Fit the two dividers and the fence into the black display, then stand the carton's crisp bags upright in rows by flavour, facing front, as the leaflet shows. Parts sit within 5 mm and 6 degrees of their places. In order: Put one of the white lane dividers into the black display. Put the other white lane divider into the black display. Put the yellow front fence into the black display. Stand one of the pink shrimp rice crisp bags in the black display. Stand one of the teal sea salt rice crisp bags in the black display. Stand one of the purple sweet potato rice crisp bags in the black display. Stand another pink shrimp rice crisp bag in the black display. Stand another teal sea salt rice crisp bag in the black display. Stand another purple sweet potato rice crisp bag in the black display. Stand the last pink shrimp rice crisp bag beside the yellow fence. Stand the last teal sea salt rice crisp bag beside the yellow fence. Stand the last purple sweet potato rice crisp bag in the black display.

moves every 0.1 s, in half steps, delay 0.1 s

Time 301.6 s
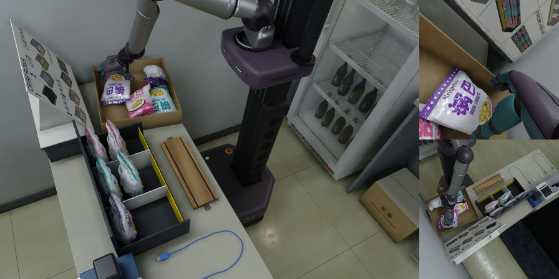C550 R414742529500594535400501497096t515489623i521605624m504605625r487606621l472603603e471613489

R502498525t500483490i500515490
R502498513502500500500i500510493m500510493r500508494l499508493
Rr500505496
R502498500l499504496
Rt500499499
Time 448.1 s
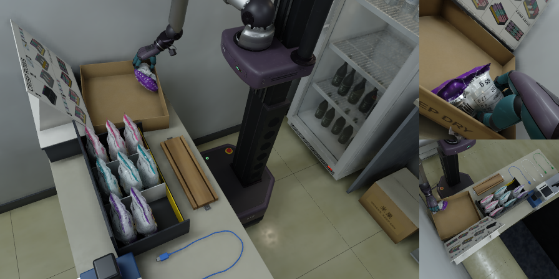C550 R442749552482598497407482468035t518523625i520574626m504571626r487570622l473569610e492617562

Rt498514497i501493499m500497499r501498499
Rt498510498i501495499m500498499
Rt497507498m500499499
Rt497507499i500495500r500499500
Rt497506499
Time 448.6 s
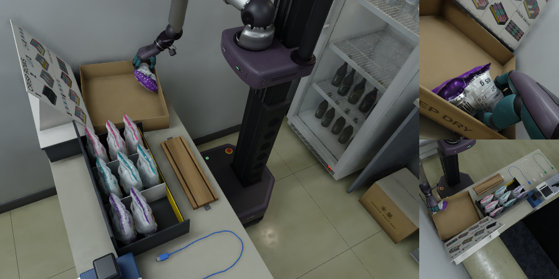C550 R442749552482598497407482468035t518523625i521575626m504572626r488569622l473569610e492616562

Rt497510498i500493499m500497499
Rt498512498
Rt498510498
Rt497509498i501495499m500498499
Rt497508498
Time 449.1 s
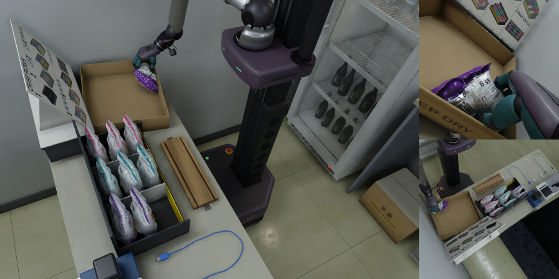C550 R443748552482598497407482468036t518522625i520575626m504571626r487569622l473569610e492616562

Rt497507498i501496499
Rt497510498i500495499
Rt498514497i500492499m500497499r500498499
Rt498520496i500490499m500495498r500497499
Rt499525494i500487498m500494498
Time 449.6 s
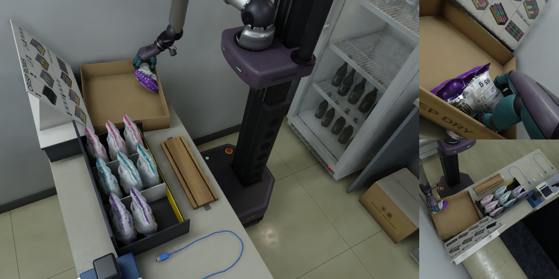C550 R443749552481598497407481468035t518523625i521574626m504571626r487569622l473569610e492617562

R502500500t499527492i500485497m500493498r500497499
R504500501t500529490i500484496m500492497
R508500501499498506500t501528489i500484496m501492497l500498500
R508498501496498509500i500484496
R506494501496498513500
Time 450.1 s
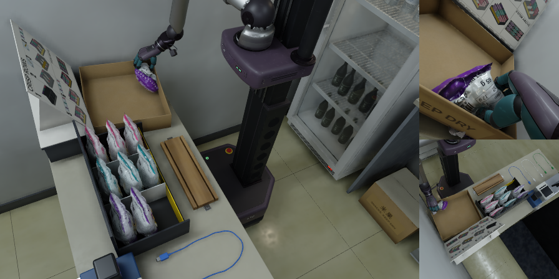C550 R443749553481598496407481467023t517531624i520571625m504569625r487568621l473568610e492617563

R502492498495500517500m500492497
R502492498496500520500t501526490i500485496l500499500
R500492498496500522500i500485496
R500492498496500522500l500498499
R500492498494500521500t501524491i500487497m500493498
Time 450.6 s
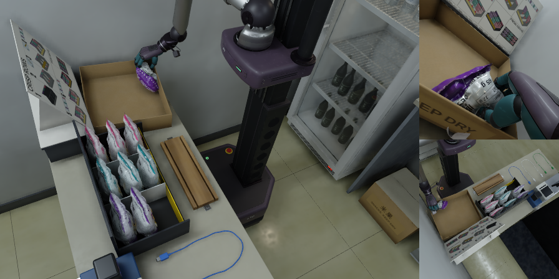C550 R443748553472596494410471468020t517532624i520568625m504566625r487568621l473566610e494619566

R502492498494498521500t500521492i500489497m500494498l500498500
R502494498494498521500t500518494i500490498m500495498
R502494500494498521500t500515495i500492498m500496498r500499500l500498500
R502496500495500517500t500512497i500494499m500497499
Rt499511497i500495499m500498499
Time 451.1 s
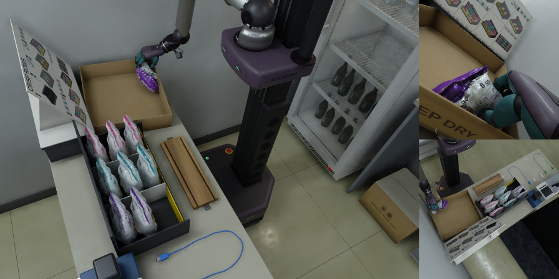C550 R443747552463592491413462468024t516528625i520568625m504565625r487568621l473563609e496623569

R502498498t499511497i500496499
Rt499511497
Rt499510498i500496499m500498499
hold
Rt499511498
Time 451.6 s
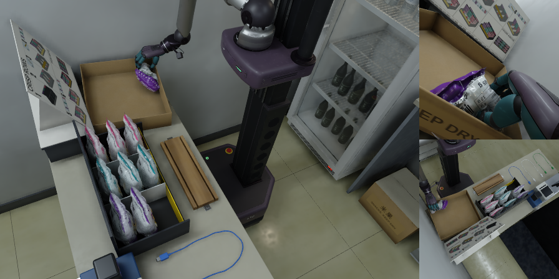C550 R443746552461591490414460469030t517523626i521570626m504567626r487568622l473563609e497623570

hold
Rt499511498
Ri500496499
hold
hold
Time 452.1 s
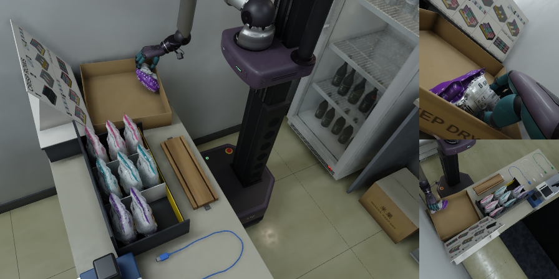C550 R442746552460591490415459469029t517524626i521569626m504567626r487568622l473563609e497624570

Rt499508498
hold
Rt499511498i500494499
Rt499516497i500491499m500496499
Rt499520495i500489498m500495499r500499500
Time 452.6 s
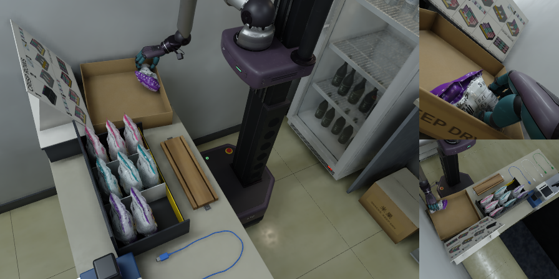C550 R443747552459591490415458469029t517525626i520571626m504567626r487567621l473563609e497625570

R502498498502500500500t499518496i500490498
Rt499513497i500492498m500497499
Rt498510497i500494498
Rt498509498i500494499m500498499l500499500
R502496500500498502500t498509498i500494499
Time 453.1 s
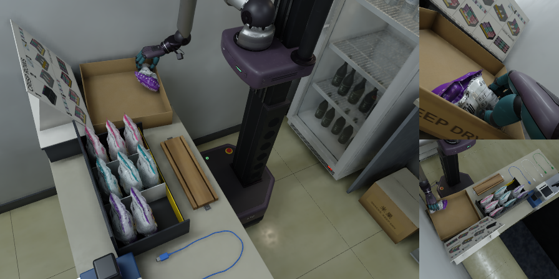C550 R443747552460591490414459469026t517527626i521570626m504566626r487567622l473563609e497624570

Rt498509498m500498499
Rt498509498i500494499
hold
R502498498t498509498
hold
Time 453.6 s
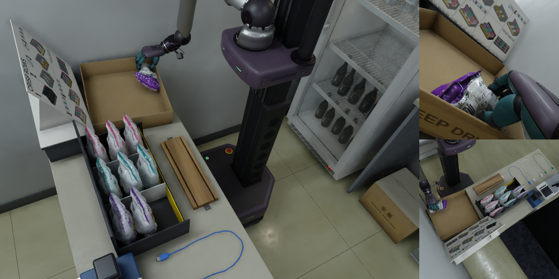C550 R443747552460591490414459468029t517525626i521571627m504567626r487567622l473562609e497624570

hold
Rt499509498
hold
hold
Ri500494499
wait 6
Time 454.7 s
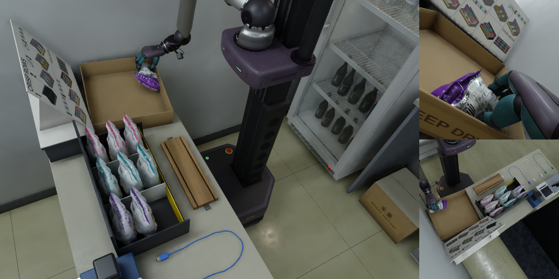C550 R443747552460591490414459468030t517524626i521572627m504567626r487567622l473562609e497624570

hold
hold
hold
hold
hold
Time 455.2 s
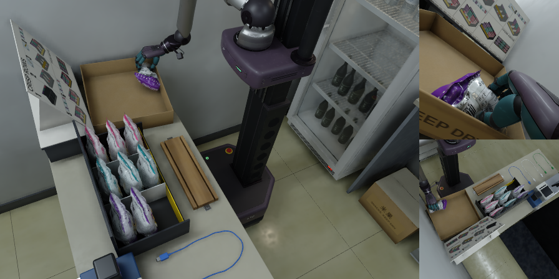C550 R443747552460591490414459468030t517524626i521571627m504567626r487567622l473562609e497624570

hold
hold
hold
hold
hold
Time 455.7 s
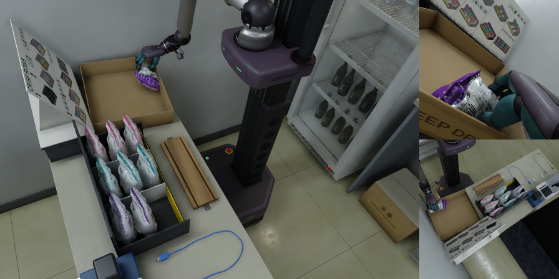C550 R443747552460591490414459468030t517524626i521571627m504567626r487567622l473562609e497624570

Rt498511498
hold
hold
hold
hold
Rt499510498
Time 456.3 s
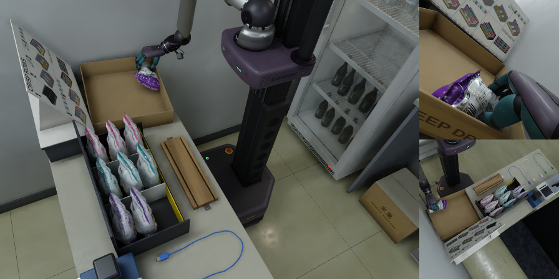C550 R443747552460591490414459468030t516524626i521571627m504567626r487567622l473562609e497624570

hold
hold
hold
Rt499511498
hold
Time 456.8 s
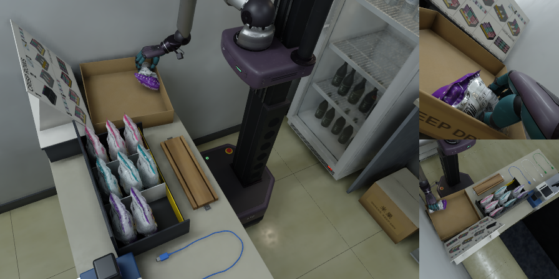C550 R443747552460591490414459468031t517524626i521571627m504567626r487567622l473562609e497624570

hold
hold
hold
hold
hold
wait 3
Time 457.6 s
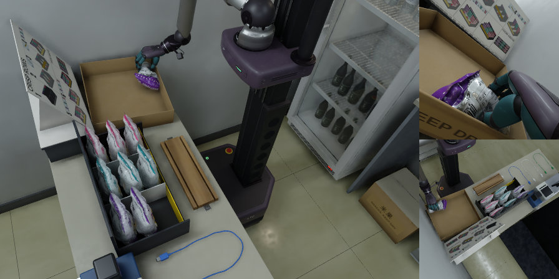C550 R443747552460591490414459468031t517524626i521572627m504567626r487567622l473562609e497624570

hold
hold
hold
hold
hold
